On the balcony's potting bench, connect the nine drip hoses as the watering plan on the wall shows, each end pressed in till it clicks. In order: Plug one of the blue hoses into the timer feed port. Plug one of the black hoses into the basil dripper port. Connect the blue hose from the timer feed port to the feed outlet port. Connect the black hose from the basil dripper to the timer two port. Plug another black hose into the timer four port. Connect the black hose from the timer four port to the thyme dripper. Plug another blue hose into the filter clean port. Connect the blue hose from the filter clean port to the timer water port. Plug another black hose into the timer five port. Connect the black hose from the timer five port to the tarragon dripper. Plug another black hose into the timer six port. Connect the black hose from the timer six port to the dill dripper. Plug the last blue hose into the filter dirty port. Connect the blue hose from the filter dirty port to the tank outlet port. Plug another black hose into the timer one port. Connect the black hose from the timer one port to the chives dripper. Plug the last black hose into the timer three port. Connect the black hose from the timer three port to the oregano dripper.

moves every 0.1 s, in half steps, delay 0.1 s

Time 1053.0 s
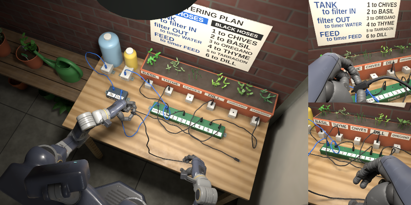C564 R527813325449583523543501590029t515525624i524569626m506569625r490540566l479539560e532825234 L471804380569572492463525411002t519466606i520444608m506454562r490457556l478458551e395846361

R428488572508496515500 L463570515480500497500
R428496574507498517500e518506551 L463572517480500497500
R426500574507498517500e516506553 L461572516482500499500
R426500574508498515500e513510559 L461570516482500499500
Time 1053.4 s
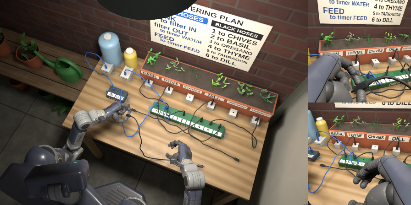C564 R512812339440576525541502591029t515525624i524569626m506569625r490540566l479539560e535826243 L465818382570569482463514408002t519466606i520444608m506454562r490457556l478458551e388854348

R428500574508498515500e508512564 L463568515480500497500
R428502574508496515500e506512566 L468564513482502497500
R428502572508496515500e502512567 L474552512486502498500
R428502572507498517500e498512568 L483530505492500501500
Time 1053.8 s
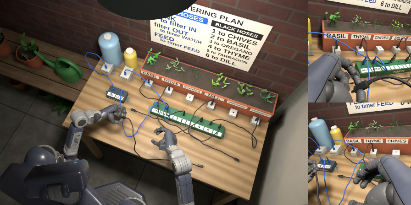C564 R496812356431567527538502593029t515525624i524569626m506569625r490540566l479539560e538828257 L457832385571565472462502407002t519466606i520444608m506454562r490457556l478458551e383859333

R428502574507498517500e493512570
R428502572508498515500e489512569
R431506568508500513500e484512566
R437514557506500511500e480516554
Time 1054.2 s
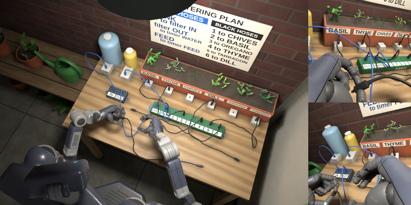C564 R479812372422556528535502593029t515525624i524569626m506569625r490540566l479539560e536830273 L456835386571564471462500407002t519466606i520444608m506454562r490457556l478458551e383860330

R443524542503500507500e478518541
R453530529502500502500e478518527
R459532518502500502500e479518517
R466530513
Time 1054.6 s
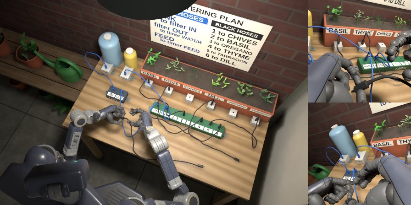C564 R467818381419552528534502594029t515525624i524569626m506569625r490540566l479539560e532833283 L456835386571564471462500407002t519466606i520444608m506454562r490457556l478458551e383860330

R470526512
R481514507
hold
hold
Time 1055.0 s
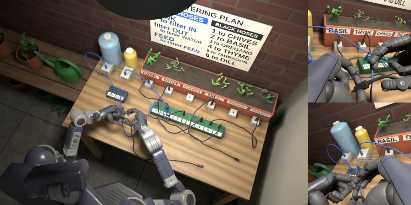C564 R462822383419551529535502594029t515525624i524569626m506569625r490540566l479539560e528836285 L456835386571564471462500407002t519466606i520444608m506454562r490457556l478458551e383860330

R501500496
hold
hold
L500500500
L502500498
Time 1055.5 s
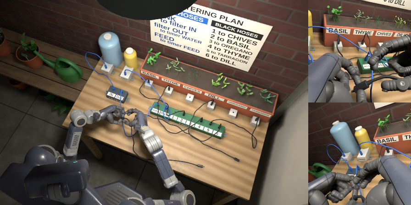C564 R462822383419551529535502594029t515525624i524569626m506569625r490540566l479539560e528836285 L456835386571564471462500407002t519466606i520444608m506454562r490457556l478458551e383860330

hold
hold
hold
R496502499501502496500t500501500i500499500
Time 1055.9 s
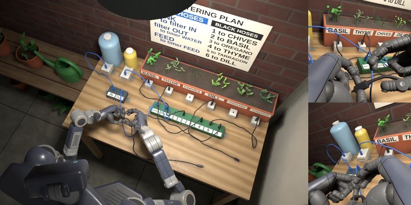C564 R462822383419551529535502594029t515525624i524569626m506569625r490540566l479539560e528836285 L456835386571564471462500407002t519466606i520444608m506454562r490457556l478458551e383860330

R494508501500502490500t501505499i500497499m500499500r500500498l500500499
R490510498500502490500t500504500i500496500m500498501r500500499l500501500
R492510499500502490500i500498500m500499500
R492510499500502490500t500503500i499498500m500499500r500500498l500500498
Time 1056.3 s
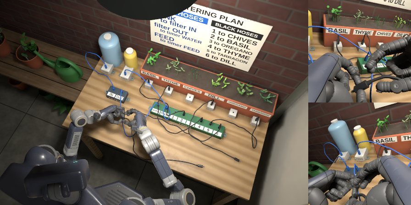C564 R461824384423556530536500593023t515529624i524566625m506568625r490540565l479539559e528836286 L456835386571564471462500407002t519466606i520444608m506454562r490457556l478458551e383860330

R492510499500504490500t500501500i500499500m500499500r500500501l500499500
R492510499502504490500t500503499i500497499m500497499r500500499l501500499
R492508501501502492500t500501500i500499500m500499500r500500502l501500501
R494504499t500498500i500501500m500498500
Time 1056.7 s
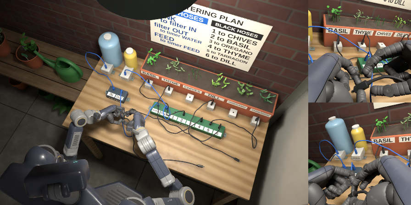C564 R459827384428562532538497592019t515531624i524563625m506566625r490540565l479539559e527836288 L456835386571564471462500407002t519466606i520444608m506454562r490457556l478458551e383860330

R498502498498500498500l500500501
hold
hold
Rt500503500i500496500m501496500
Rt500504500
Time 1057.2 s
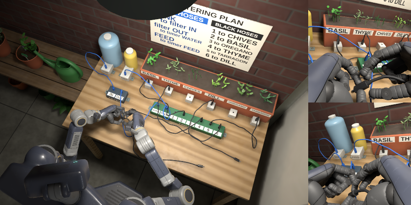C564 R459828384429563531538497592021t515529624i524565625m506564625r490540566l479539560e527836289 L456835386571564471462500407002t519466606i520444608m506454562r490457556l478458551e383860330

Rt500504500i500495500m500495500
Rt500504500i500495500m500495500
Rt500503500i500495500m500495500
Rt500503500i500495500m500495500
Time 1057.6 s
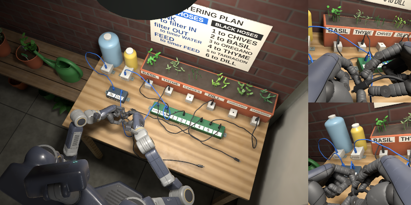C564 R459828384429563531538497592011t515533624i524559625m506559625r490540566l479539560e527836289 L456835386571564471462500407002t519466606i520444608m506454562r490457556l478458551e383860330

Rt500503500i500495500m500495500
Rt500504500i500495500m500495500
Rt500500501i500494500m500494500
Rt500499500i500494499m500493499
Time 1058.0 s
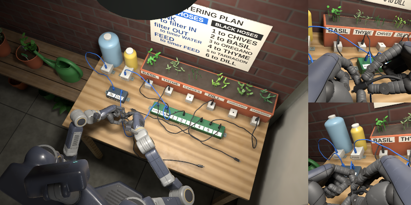C564 R459828384429563532538497592004t515536624i524554626m507554626r490540566l479539560e527836289 L456835386571564471462500407002t518466606i520444608m506454562r490457556l478458551e383860330

Rt500502500m500497499
Rt500509497i498496498m499495497r500500499l500500499
Rt500511497r500500497l500500497
Rt500509498
